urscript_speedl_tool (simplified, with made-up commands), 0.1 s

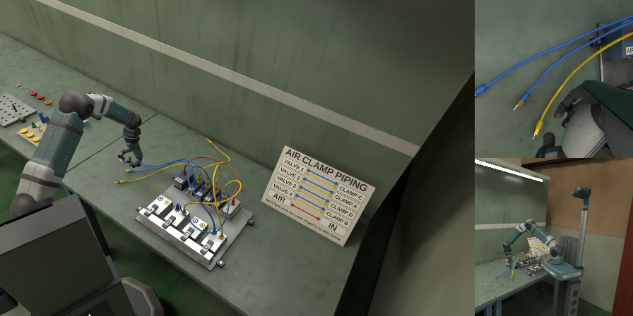R -443 1058 1002, -67 71 -23, 74 65 -16, 15, tips 17 26 106, 17 69 107, 6 43 74. Base. Camera 1156, 6 70 72, 100 -9 0

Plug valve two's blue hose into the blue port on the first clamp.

speedl(in_tool([0.023, -0.011, -0.003, 0.10, 0.15, 0.69]), a=5)
rq_move(214)
set_thumb([0.000, 0.000, 0.000])
set_index([0.000, 0.000, 0.000])
set_middle([0.000, 0.000, 0.000])
set_base([0.000, 0.000, 0.00])
